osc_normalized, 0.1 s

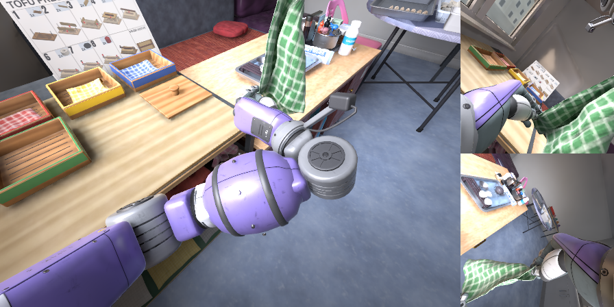R 602 -100 378, -30 -41 -86, 72 -69 7, 0, tips 17 46 123, 22 54 127, 5 43 124, -12 47 122. L 562 -56 197, 97 -14 -19, -15 -99 -3, 0, tips 9 -54 121, 22 -50 125, 2 -56 130, -13 -47 121. Base. Head 0 50. Camera 196 0 436, 64 0 -77, 0 -100 0

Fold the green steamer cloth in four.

[-0.012, 0.019, 0.003, 0.005, -0.020, 0.023, 1.00, 0.000, 0.000, 0.000, 0.000, 0.000, 0.000, 0.000, 0.000, 0.000, 0.000, 0.000, 0.000, 0.008, 0.035, 0.009, 0.062, 0.029, -0.082, 1.00, 0.000, 0.000, 0.000, 0.000, 0.000, 0.000, 0.000, 0.000, 0.000, 0.000, 0.000, 0.000, 0.000, 0.000, 0.000, 0.000, 0.000]
